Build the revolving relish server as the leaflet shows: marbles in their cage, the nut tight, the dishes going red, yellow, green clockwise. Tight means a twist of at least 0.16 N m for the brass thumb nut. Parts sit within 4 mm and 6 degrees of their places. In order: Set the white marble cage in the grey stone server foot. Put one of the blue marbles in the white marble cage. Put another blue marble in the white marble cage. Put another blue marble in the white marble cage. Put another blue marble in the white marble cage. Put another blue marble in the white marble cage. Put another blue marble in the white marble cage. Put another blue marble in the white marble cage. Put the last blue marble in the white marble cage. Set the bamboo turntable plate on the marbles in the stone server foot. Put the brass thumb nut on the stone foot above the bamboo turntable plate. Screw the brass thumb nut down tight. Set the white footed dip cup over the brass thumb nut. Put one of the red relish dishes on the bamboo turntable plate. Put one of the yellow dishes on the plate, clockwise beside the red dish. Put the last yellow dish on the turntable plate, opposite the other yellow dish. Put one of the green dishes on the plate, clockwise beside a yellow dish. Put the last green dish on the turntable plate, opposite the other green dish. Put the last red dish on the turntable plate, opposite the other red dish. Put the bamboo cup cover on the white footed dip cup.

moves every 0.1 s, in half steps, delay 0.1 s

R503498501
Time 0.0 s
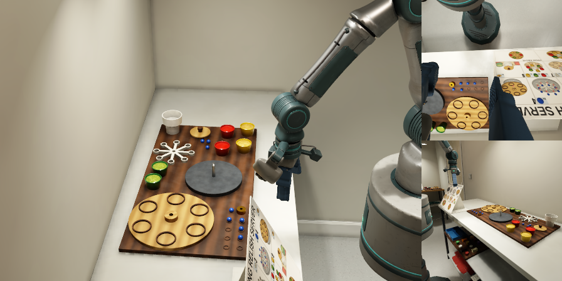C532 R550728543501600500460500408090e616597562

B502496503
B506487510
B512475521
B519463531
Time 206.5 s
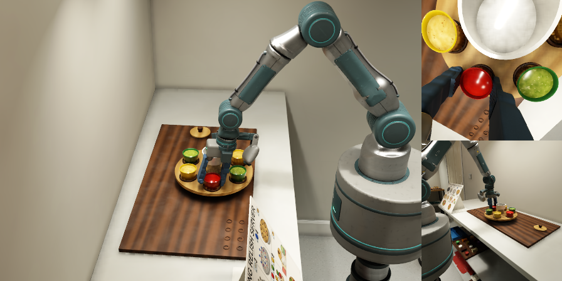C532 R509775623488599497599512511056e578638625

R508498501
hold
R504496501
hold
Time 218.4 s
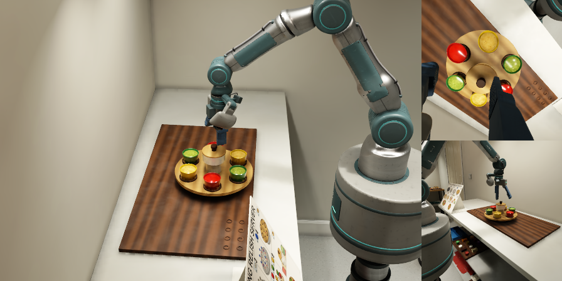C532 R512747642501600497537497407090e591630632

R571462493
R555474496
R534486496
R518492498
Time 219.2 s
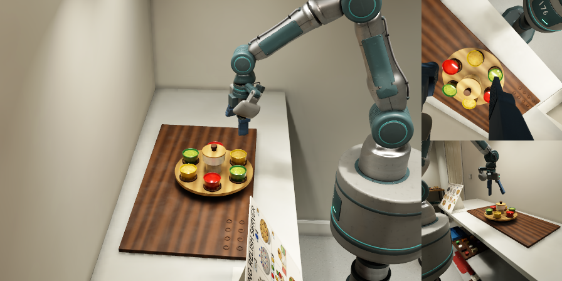C532 R528738641501600497537497407090e606622630

hold
hold
hold
hold
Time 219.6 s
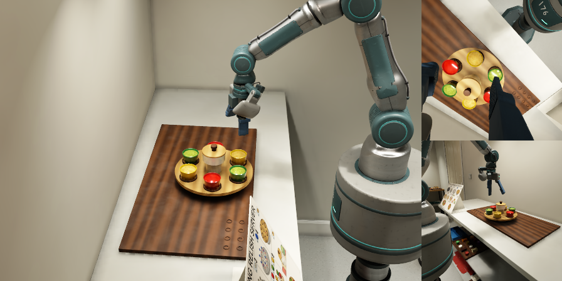C532 R528738641501600497537497407090e606622630

hold
hold
hold
hold
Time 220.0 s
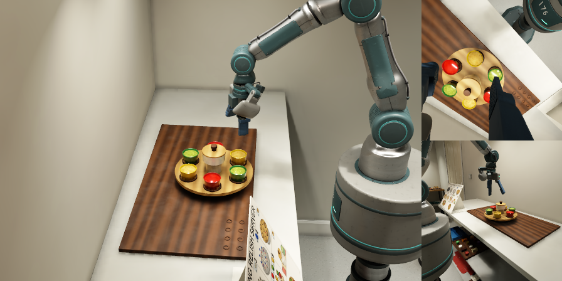C532 R528738641501600497537497407090e606622630

done
